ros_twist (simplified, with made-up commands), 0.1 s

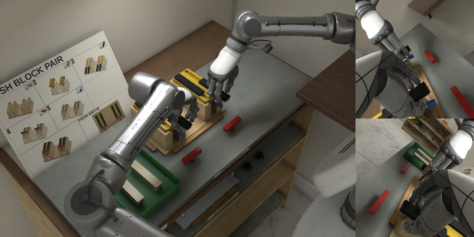R 609 -270 132, 2 1 -100, -1 100 1, 34, tips 14 26 134, 26 77 135, 7 76 135, -11 43 70. L 613 -98 132, 0 -3 -100, 2 100 -3, 35, tips 14 -25 134, 25 -76 136, 7 -76 135, -11 -43 70. Base. Camera -17 533 1127, 48 -47 -74, -70 -71 -1

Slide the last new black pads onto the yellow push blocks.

right_twist: {linear: {x: -0.098, y: -0.001, z: 0.019}, angular: {x: -0.05, y: 0.08, z: -0.17}}
right_gripper: {position: 0.035}
right_thumb: {thumb_x: 0.000, thumb_y: 0.000, thumb_z: 0.000}
right_index: {index_x: 0.000, index_y: 0.000, index_z: 0.000}
right_middle: {middle_x: 0.000, middle_y: 0.000, middle_z: 0.000}
right_ring: {ring_x: 0.000, ring_y: 0.000, ring_z: 0.000}
left_twist: {linear: {x: -0.061, y: -0.003, z: 0.019}, angular: {x: 0.20, y: -0.04, z: 0.00}}
left_gripper: {position: 0.035}
left_thumb: {thumb_x: 0.000, thumb_y: 0.000, thumb_z: 0.000}
left_index: {index_x: 0.000, index_y: 0.000, index_z: 0.000}
left_middle: {middle_x: 0.000, middle_y: 0.000, middle_z: 0.000}
left_ring: {ring_x: 0.000, ring_y: 0.000, ring_z: 0.000}
cmd_vel: {linear: {x: 0.000, y: 0.000}, angular: {z: 0.00}}
